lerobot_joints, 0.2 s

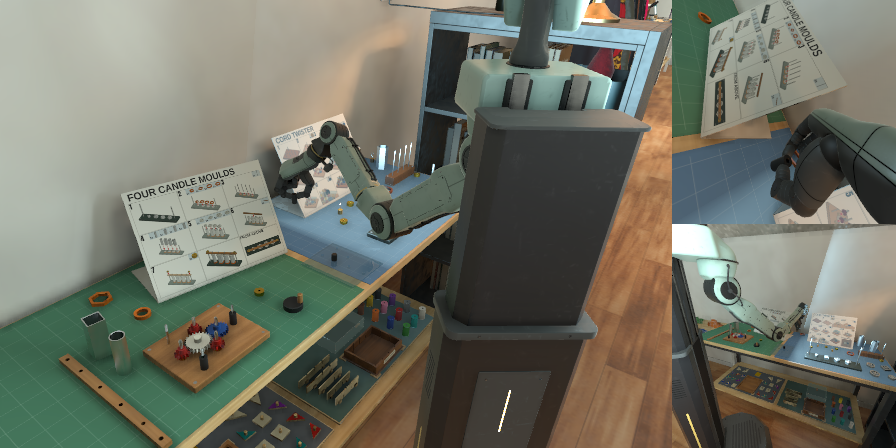R joints -28 42 78 26 -90 -54, 655 413 130, 19 0 -98, 7 100 1, 4, tips 23 40 128, 24 71 130, 8 54 76, -14 52 68. Torso joints 631. Base. Camera -801 357 821, 88 -5 -47, -4 -100 3
{"j1.pos": -28.1, "j2.pos": 42.1, "j3.pos": 78.5, "j4.pos": 25.7, "j5.pos": -90.2, "j6.pos": -54.2, "grip.pos": 3, "thumb_x.pos": 22.7, "thumb_y.pos": 39.5, "thumb_z.pos": 128.0, "index_x.pos": 24.2, "index_y.pos": 70.5, "index_z.pos": 130.2, "middle_x.pos": 8.4, "middle_y.pos": 54.1, "middle_z.pos": 76.1, "ring_x.pos": -14.2, "ring_y.pos": 52.0, "ring_z.pos": 67.6, "t1.pos": 630.8, "forward.pos": 0.0, "left.pos": 0.0, "turn_left.pos": 0.0}

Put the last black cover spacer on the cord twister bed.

{"j1.pos": -29.8, "j2.pos": 37.4, "j3.pos": 87.9, "j4.pos": 27.7, "j5.pos": -96.7, "j6.pos": -55.2, "grip.pos": 0, "thumb_x.pos": 23.5, "thumb_y.pos": 45.7, "thumb_z.pos": 125.6, "index_x.pos": 25.4, "index_y.pos": 63.8, "index_z.pos": 127.1, "middle_x.pos": 8.4, "middle_y.pos": 54.1, "middle_z.pos": 76.0, "ring_x.pos": -14.2, "ring_y.pos": 52.1, "ring_z.pos": 67.7, "t1.pos": 630.9, "forward.pos": -0.2, "left.pos": 0.0, "turn_left.pos": 0.0}
